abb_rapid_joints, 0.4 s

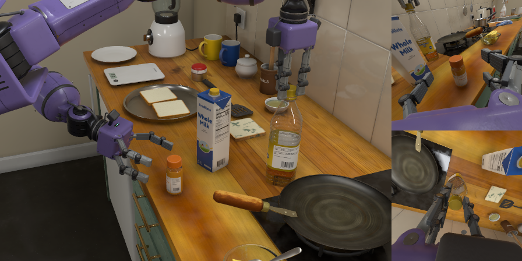R joints 125 51 114 58 65 87 -38, 482 -679 285, 1 0 -100, 64 77 1, 34. L joints 87 14 -95 98 -31 -20 -82, 323 -405 93, 1 -97 -23, -100 -1 0, 116. Torso joints 479. Camera -584 -923 763, 79 36 -49, 42 -91 0
T_ROB_R: MoveAbsJ [125.0,50.7,113.8,57.8,65.1,86.7,-38.5], vmax, fine, tool0;
T_ROB_R: g_MoveTo 34.3;
T_ROB_L: MoveAbsJ [87.2,13.5,-94.7,98.1,-31.4,-19.5,-82.3], vmax, fine, tool0;
T_ROB_L: g_MoveTo 115.8;
Set_torso [478.8];

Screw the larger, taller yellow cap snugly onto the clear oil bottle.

T_ROB_R: MoveAbsJ [122.0,49.8,112.1,56.6,68.8,88.7,-5.8], vmax, fine, tool0;
T_ROB_R: g_MoveTo 0.0;
T_ROB_L: MoveAbsJ [87.2,13.3,-94.7,97.8,-31.4,-19.3,-82.2], vmax, fine, tool0;
